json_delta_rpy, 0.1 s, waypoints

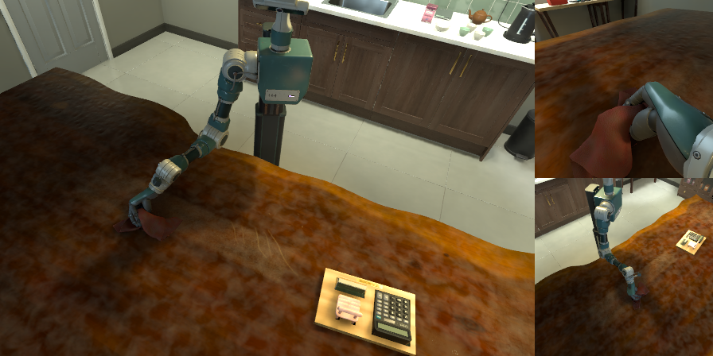R 485 -516 786, 62 0 -78, 0 -100 -1, 0, tips -8 41 119, 24 45 124, 8 59 129, -10 43 56, -22 42 51. Base. Camera 1269 -147 1840, -70 8 -71, 5 100 7

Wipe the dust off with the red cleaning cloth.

{"arm": {"position": {"x": -31.1, "y": -54.8, "z": -2.8}, "rotation": {"roll": -0.4, "pitch": -0.2, "yaw": -7.5}, "thumb": {"thumb_x": 28.0, "thumb_y": 41.0, "thumb_z": -21.0}, "index": {"index_x": -8.2, "index_y": -19.0, "index_z": -11.0}, "middle": {"middle_x": -4.3, "middle_y": -30.6, "middle_z": -18.7}, "ring": {"ring_x": 0.5, "ring_y": -1.7, "ring_z": 1.1}, "little": {"little_x": 0.9, "little_y": -1.7, "little_z": 1.3}}, "base": {"forward": -0.2, "left": 0.2, "turn_left": 0.0}}
